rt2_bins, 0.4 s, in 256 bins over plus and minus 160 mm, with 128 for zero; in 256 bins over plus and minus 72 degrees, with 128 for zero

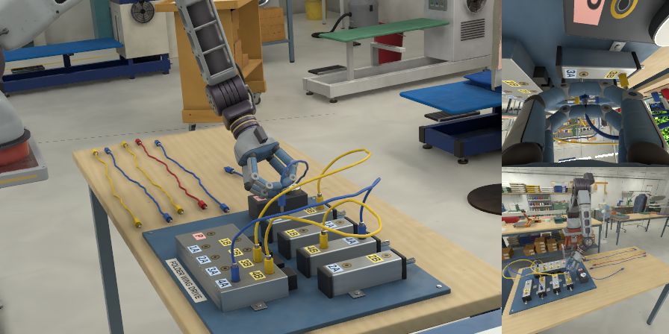R 724 -184 91, 16 -67 -72, 98 18 5, 0, tips 18 -5 131, 18 4 131, -18 7 130, -18 -7 130. Base. Camera 151 -1615 661, 32 89 -31, 93 -36 -7

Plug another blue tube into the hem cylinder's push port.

0 133 126 118 128 128 128 254 128 128 128 128 128 128 128 128 128 128 128 128 128 128 128
